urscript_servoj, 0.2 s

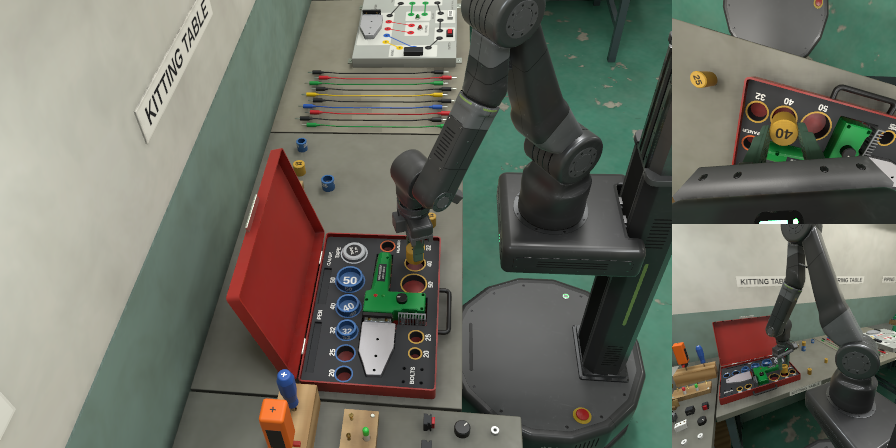R joints -36 34 118 0 28 16, 363 138 76, 0 0 -100, -34 94 0, 39. Torso joints 435. Base. Camera 313 1118 1191, 15 -68 -72, -99 -13 -9
servoj([-0.6232, 0.5905, 2.0563, 0.0007, 0.4931, 0.2768])
rq_move(165)
set_torso([0.435])
set_base([0.000, 0.000, 0.0000])

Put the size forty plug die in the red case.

servoj([-0.6274, 0.5975, 2.0606, -0.0084, 0.4818, 0.2909])
rq_move(188)
set_base([0.000, 0.000, 0.0001])
